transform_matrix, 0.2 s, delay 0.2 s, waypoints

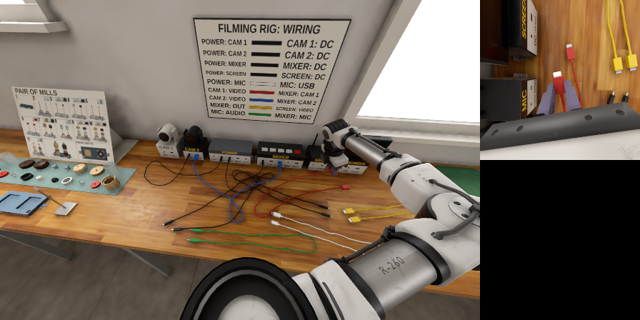R 765 -336 942, 8 -34 -94, -97 -24 1, 19. Base. Camera 251 10 1460, 71 8 -70, 12 -99 0
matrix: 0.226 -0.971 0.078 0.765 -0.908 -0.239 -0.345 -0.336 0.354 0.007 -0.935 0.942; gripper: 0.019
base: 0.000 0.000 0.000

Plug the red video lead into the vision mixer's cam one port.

matrix: 0.582 -0.787 0.204 0.757 -0.734 -0.616 -0.285 -0.253 0.350 0.016 -0.937 0.940; gripper: 0.000
